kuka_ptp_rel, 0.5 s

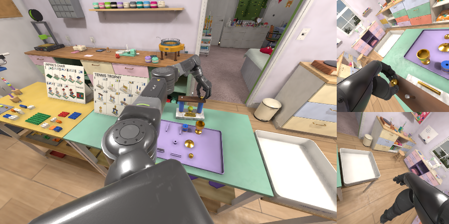R joints 97 50 -63 113 -106 100 -124, 457 -209 381, 0 0 -100, 100 0 0, 96, tips 15 -12 123, 21 106 124, 4 106 125, -13 107 122, -28 104 102. L joints 84 60 -84 31 125 -88 -93, 486 561 163, 0 0 -100, -46 89 0, 16, tips 15 -32 124, 24 -62 124, 6 -63 125, -11 -43 56, -22 -42 51. Torso joints 335. Base. Head 66 42. Camera 34 78 613, 29 67 -68, 91 -41 -1

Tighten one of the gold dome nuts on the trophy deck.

R: PTP_REL {A1 0.12, A2 -0.02, A3 0.06, A4 -0.06, A5 0.08, A6 0.09, A7 -0.04}
L: PTP_REL {A1 1.90, A2 15.35, A3 -5.78, A4 30.23, A5 -5.83, A6 27.57, A7 39.55}
L: GRIP(22.4)
L: SET_thumb({thumb_x 0.7, thumb_y 20.3, thumb_z 5.5})
L: SET_index({index_x 1.5, index_y -10.7, index_z 2.4})
L: SET_middle({middle_x 0.3, middle_y -12.0, middle_z 3.5})
SET_torso({t1 -0.9})
